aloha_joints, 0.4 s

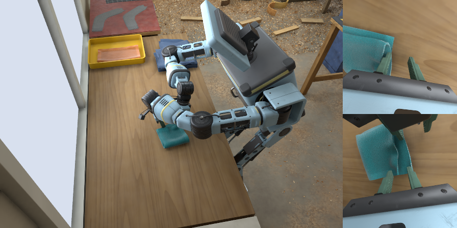R joints 101 26 -84 120 -118 83 -90, 426 -19 44, 20 22 -95, 5 -97 -22, 37. L joints 111 -4 -92 58 -83 90 65, 515 -57 30, -24 -2 -97, 6 -100 0, 44. Torso joints 382. Base. Camera 741 886 1198, -19 -63 -75, -96 29 0
[1.931, -0.063, -1.608, 1.008, -1.452, 1.575, 1.128, 0.40, 1.754, 0.460, -1.468, 2.095, -2.055, 1.455, -1.566, 0.33, 0.382, 0.000, 0.000, 0.000]

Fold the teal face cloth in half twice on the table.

[1.918, -0.051, -1.612, 1.023, -1.462, 1.553, 1.129, 0.40, 1.740, 0.461, -1.480, 2.089, -2.075, 1.442, -1.569, 0.33, 0.382, 0.000, 0.000, 0.000]
